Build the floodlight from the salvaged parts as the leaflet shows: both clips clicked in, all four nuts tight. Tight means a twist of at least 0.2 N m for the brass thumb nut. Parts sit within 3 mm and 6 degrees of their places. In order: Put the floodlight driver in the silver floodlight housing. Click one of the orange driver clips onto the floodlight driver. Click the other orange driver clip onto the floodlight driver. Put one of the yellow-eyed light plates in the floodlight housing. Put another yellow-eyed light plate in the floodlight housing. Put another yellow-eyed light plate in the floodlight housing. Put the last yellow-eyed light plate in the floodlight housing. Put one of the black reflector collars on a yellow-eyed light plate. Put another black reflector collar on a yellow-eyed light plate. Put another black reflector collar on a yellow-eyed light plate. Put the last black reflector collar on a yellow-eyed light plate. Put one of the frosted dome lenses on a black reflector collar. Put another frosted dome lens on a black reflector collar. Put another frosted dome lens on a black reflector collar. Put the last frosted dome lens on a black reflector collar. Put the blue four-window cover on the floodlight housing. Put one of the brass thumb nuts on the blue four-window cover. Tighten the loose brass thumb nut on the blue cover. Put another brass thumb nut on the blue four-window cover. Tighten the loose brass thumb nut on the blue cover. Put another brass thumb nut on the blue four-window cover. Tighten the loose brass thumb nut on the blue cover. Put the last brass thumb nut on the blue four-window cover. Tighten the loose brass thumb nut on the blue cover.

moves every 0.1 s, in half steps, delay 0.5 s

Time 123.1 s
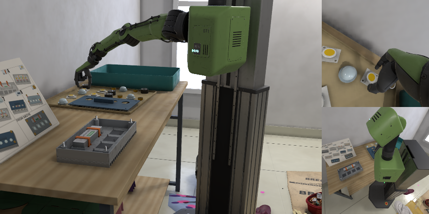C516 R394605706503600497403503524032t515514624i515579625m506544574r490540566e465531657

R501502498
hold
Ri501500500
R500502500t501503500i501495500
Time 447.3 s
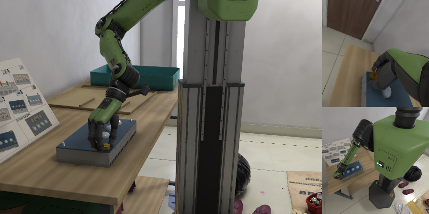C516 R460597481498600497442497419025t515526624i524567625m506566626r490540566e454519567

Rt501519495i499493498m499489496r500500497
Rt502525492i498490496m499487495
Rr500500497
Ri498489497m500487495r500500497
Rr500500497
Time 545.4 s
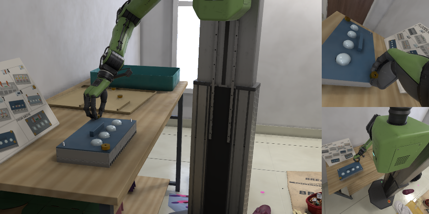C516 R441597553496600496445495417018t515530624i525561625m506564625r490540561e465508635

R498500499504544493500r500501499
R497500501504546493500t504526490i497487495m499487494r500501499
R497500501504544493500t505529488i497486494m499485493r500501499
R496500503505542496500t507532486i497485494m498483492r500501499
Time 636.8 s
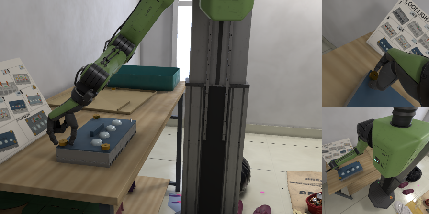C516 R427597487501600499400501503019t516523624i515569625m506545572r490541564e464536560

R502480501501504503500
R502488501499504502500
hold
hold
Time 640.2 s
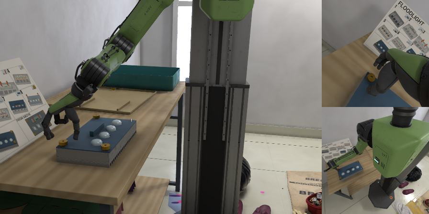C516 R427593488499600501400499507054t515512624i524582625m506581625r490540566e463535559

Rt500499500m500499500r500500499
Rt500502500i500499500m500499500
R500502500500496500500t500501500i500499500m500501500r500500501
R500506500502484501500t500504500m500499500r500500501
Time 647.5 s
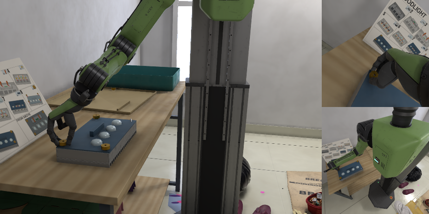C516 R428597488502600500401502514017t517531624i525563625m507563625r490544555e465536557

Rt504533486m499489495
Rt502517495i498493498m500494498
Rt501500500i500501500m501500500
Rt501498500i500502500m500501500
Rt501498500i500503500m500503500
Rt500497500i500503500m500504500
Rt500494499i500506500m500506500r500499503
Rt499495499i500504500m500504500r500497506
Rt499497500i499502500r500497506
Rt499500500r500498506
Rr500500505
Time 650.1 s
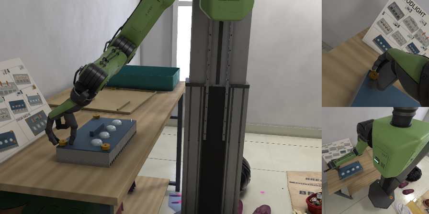C516 R427597488502600500401502514032t516523624i524571625m507570625r490540566e465536557

R501500498499488502500
hold
R501500498500500500500
hold
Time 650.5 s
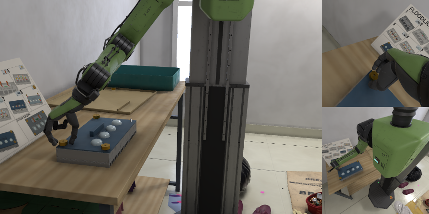C516 R427597488497600501403497477033t515523624i524571625m507570625r490540566e462534566

Rt500503500i500497500m500496500
Rt500504500m500495500
Ri500497500
Rt500503500i500497500m500495500
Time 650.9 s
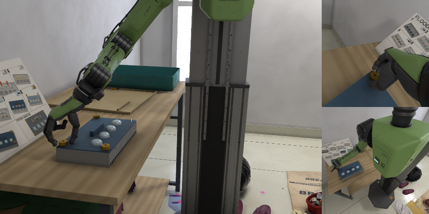C516 R427597487496600500404496472033t515523624i524571625m507570625r490540566e462533567

Rt500503500i500497500m500495500
Rt500503500i500497500m499500500
Rt500499500i500497500
Ri500497500
Ri500496500
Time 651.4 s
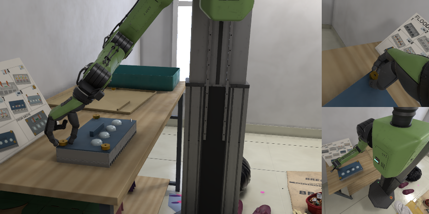C516 R427597487496600500404496472025t515527624i524568625m507565625r490540566e462533567

Rt500506499i500499500m500497499
Rt501516496i499494498m500492497r500500497
hold
Rt501517495i499493498m500492497r500500497
Rt502520493i498491497m500491496r500500497
Rt502522493i498490497m500490496
R500500500i498489497m500489496r500500497
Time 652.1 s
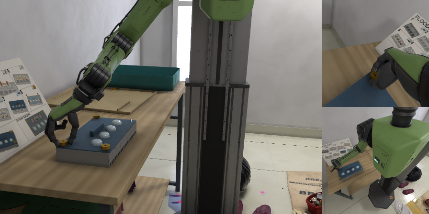C516 R427597487496600500404496472020t515529624i524563625m506564625r490540565e462533567

Rr500501497
R500500500500502500500
R500500500499516497500t502522492r500501497
R500500500500532496500
R499500502501540494500
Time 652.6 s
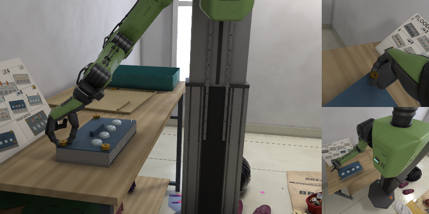C516 R427597487496600500404496472018t515530624i523563625m506563625r490540561e462533567

R499500502499544493500t505525491i498488496m499487495r500501499
R498500503498546495500t507529489i498487495m499485493
R500500504500548496500t509532487i498486495m499483492r500501499
R500500504500546496500t511532487i497487495
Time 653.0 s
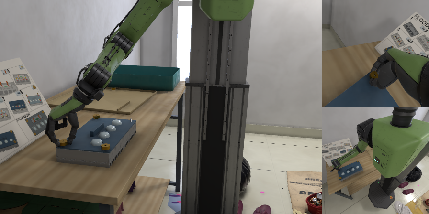C516 R427597487498600500402498480018t514530624i524563625m506563625r490541557e463534564

R500502504501538498500i497488495
R502500505501524498500t514532486
hold
hold
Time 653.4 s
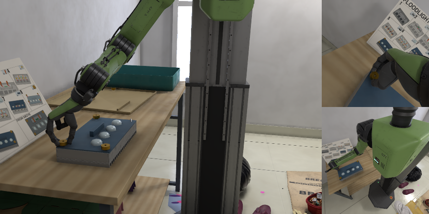C516 R427597487502600499401502512018t510530624i524561625m507564625r490542556e465536556

hold
hold
hold
hold
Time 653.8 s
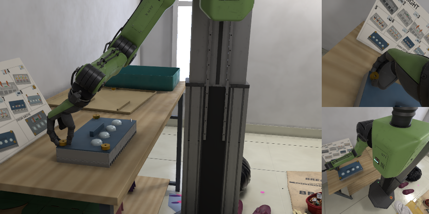C516 R427597487503600499406503534018t511530624i524561624m507563625r490543555e466537552

Rt511532486i497485495
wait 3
R500500500500498500500
R500500500500484500500
R500500500501472503500
R500500500501468503500
R501502498501472503500
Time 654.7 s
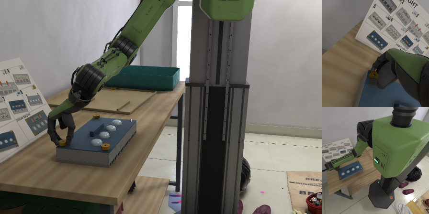C516 R427597488503600499406503534017t515530624i525562625m507563625r490543555e466537552

R501502498499484502500t505533486m499487494
hold
R499500497500500500500t502532486i496484494
hold
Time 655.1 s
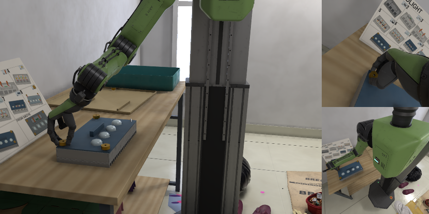C516 R427597488502600500402502517017t519530624i525562625m507561624r490543555e465536556

Rt501525491i497488496m499491496
Rt501509498i500496499m500497499
Rt501499500i501501500m500501500
Rt501498500i501502500m501502500
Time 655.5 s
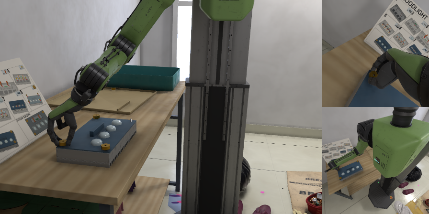C516 R427597488502600500401502510017t520530624i525563625m506561624r490543555e465536558

R501502498t501498500i500503500m501503500
Rt501497500i500504500m500504500
Rt498495500i500505500m500507500r500498505
Rt497496500m500506500r500497506
Rt496498500i499502500m500503500r500497507
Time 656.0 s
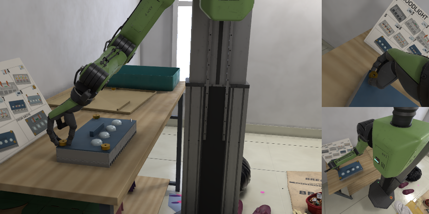C516 R427597488502600500401502510021t520527624i525565625m506563625r490543555e465536558

Rt497500500r500500506
hold
hold
R500490500502498501500r500500501
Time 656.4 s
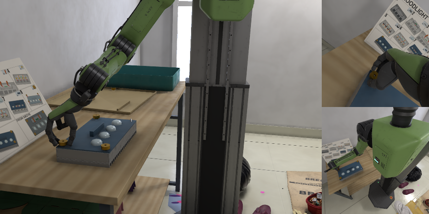C516 R427597487502600500401502510032t518523624i525570625m506570625r490541559e465536558

R500482500501496503500
R500478500501500503500
R501478503501504503500
R500484500
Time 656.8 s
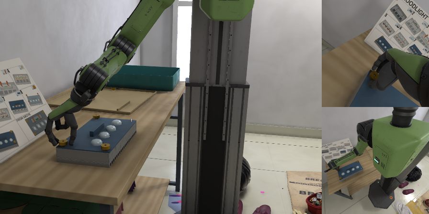C516 R427597487502600500401502510032t516523624i524570625m506570625r490541565e465536558

R500496500500502500500
hold
R500500500
hold
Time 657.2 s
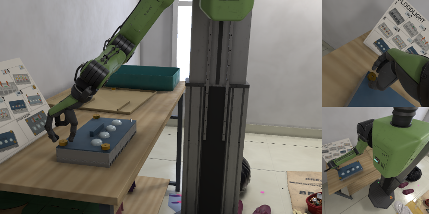C516 R427593488500600500401500510032t516523624i524570625m506570625r490540566e464535558

Rt499497501i499505501m500496498
Rt499486502i497517502m499484487
Rt500474501i495526501m499475469
Rt500471498i494525498m500478461
Rt500479496i494518496m501491469
Rt500489497m501499481
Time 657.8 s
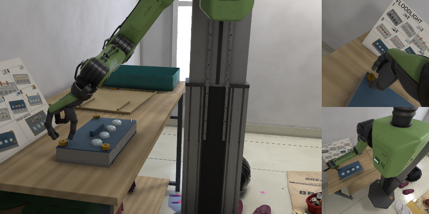C516 R427592488500600500401500511032t516523624i524570625m506570625r490540566e463535558

Rm501500491
Rm500500496
hold
R500498500t500509501i500496501
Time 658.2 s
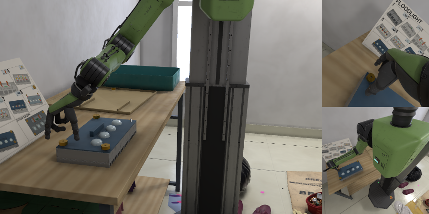C516 R427592488500600500401500511061t515495625i518599626m505543588r490540566e463535558

R497490505501500503500t500517502i500489502
R492482514502500505500t500516501i500488501
R484474532504500509500t500512500i500487500
R476468551506498515500t500511500i500489500
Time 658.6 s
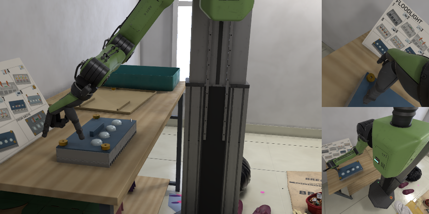C516 R427592488500600500401500511072t515488623i515605624m506544575r490540566e463535558

R470470566508498518500t500513500i500488500
R466478573511498517500t500513500i500488500
R466488577512500516500t500510500i500489500
R469496581510500515500t500502500i500496500m500500499
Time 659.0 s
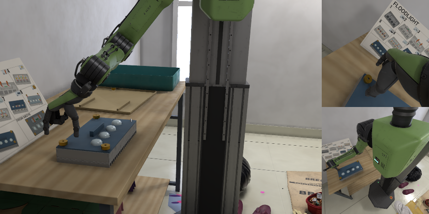C516 R425589491496600502401495511047t515505625i515591625m506544575r490540566e461533561

R474508584509500512500t501512497i501486497m500500497r500500498
R480516585511500509500t500499500i500498500m501500500r500500501
R487524586510500506500t501511498i501487498m500500499r500500499
R494528586508500502500t499496501i499503501m500500502r500500501
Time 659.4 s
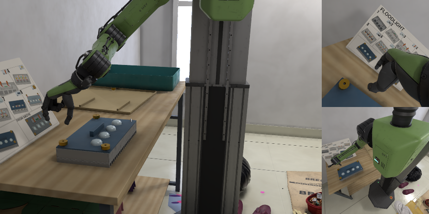C516 R418584507483598508402482509025t515520625i515576625m506544575r490540566e453524573

R502530588507500499500
R506530588506500497500m500500501
R509528587506502497500
R509526587506502497500
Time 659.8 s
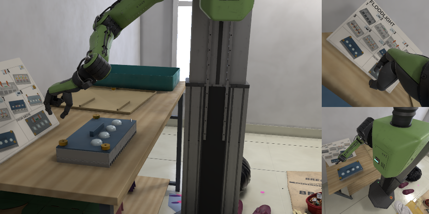C516 R413587525476596515404475507016t515525624i516568625m507543573r490540565e449515583

R512526586506502494500
R512524589506502494500
R510520590506502494500
R502518588506502494500
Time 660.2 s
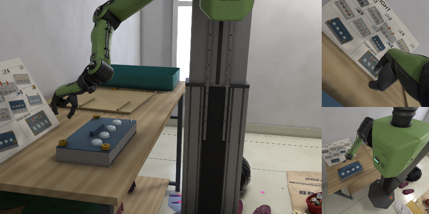C516 R413593544477595520403475506020t515522624i515571625m506544574r490540566e448508592

R485516585505500496500
R464514578505498496500
R442514564502494497500
R427514549500492496500
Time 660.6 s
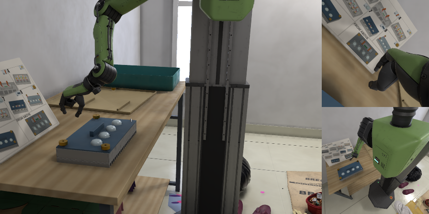C516 R415598564481595524402479506020t515522624i515571625m506544574r490540566e447501599

R420512541498490495500
R419508535498488492500
R422502530495484488500
R428500527493482484500
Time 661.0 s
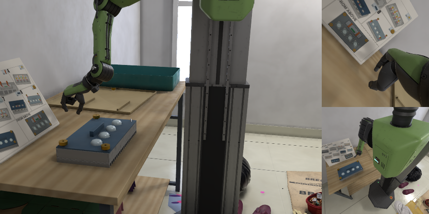C516 R407601580484595526402482504020t515522624i515571625m506544574r490540566e446495601

R437496527489482483500
R447492526487484482500
R455486528487484482500
R462480527486482483500
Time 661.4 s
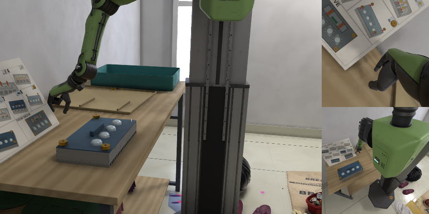C516 R390604588488597523401489495020t515522624i515571625m506544574r490540566e444493600

R467476527485484485500
R474472527486484488500
R482470524487486490500
R488468521488488493500
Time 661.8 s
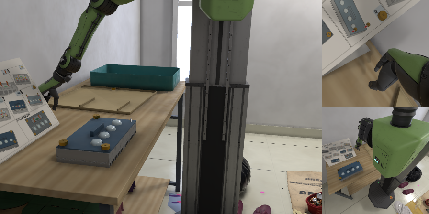C516 R379602594499599514401502483020t515522624i515571625m506544574r490540566e444493599

R492470518490490494500
R494472515490492497500
R496478511492494498500
R500484509496494500500
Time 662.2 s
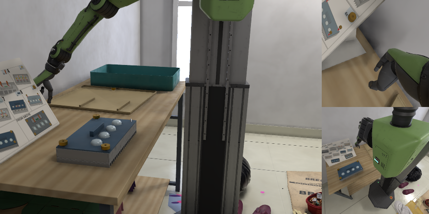C516 R373596600508600504405509471020t515522624i515571625m506544574r490540566e445497598

R502490505498496499500
hold
hold
hold
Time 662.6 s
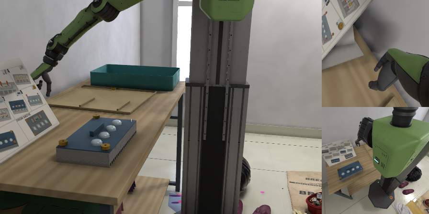C516 R372590603511599498407509464020t515522624i515571625m506544574r490540566e446500597

B500500497
R500500500 B500500489
B500500476
R501500503 B500500463
R502500505 B500500452
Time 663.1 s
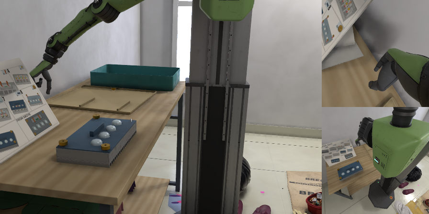C516 R372589603511599497408509463020t515522624i515571625m506544574r490540566e446500596

B500500442
B500500434
R502498501 B500500428
B500500425
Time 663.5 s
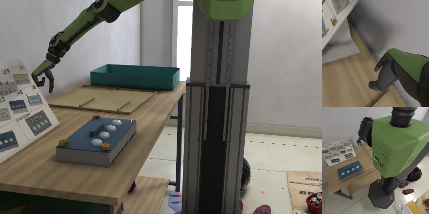C516 R374589615511599497406509469020t515522624i515571625m506544574r490540566e447500604

R502500501 B500500423
B500500423
B500500425
B500500430
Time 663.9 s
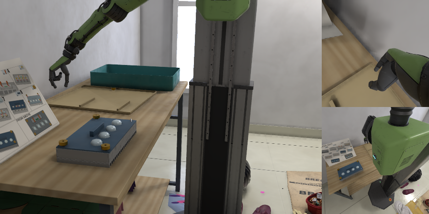C516 R386589650510599495401509487020t515522624i515571625m506544574r490540566e455500624

B500500437
B500500446
B500500456
R497500498 B500500467
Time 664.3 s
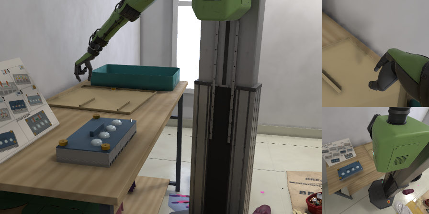C516 R408589687509599492401509510020t515522624i515571625m506544574r490540566e469500646

B500500479
R497498498
R497498496
hold
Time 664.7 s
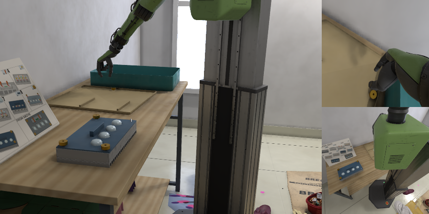C516 R429589711507599491404509526020t515522624i515571625m506544574r490540566e483500660

hold
hold
hold
R500504500
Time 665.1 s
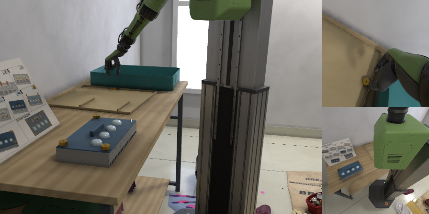C516 R434589715507599491405509530020t515522624i515571625m506544574r490540566e486500663

R500518500e500518500
R500534500e500534500
R500544500e500544500
R500544500e500544500
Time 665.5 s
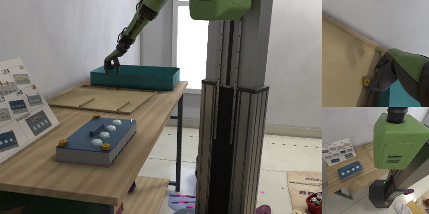C516 R433589715507599491405509530020t515522624i515571625m506544574r490540566e486500663

R500534500e500536500
R500516500e500518500
hold
hold
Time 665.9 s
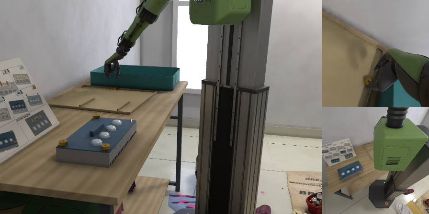C516 R433595715507599491405509530020t515522624i515571625m506544574r490540566e486506663

hold
hold
R504514505503504502500
R508528507509506505500
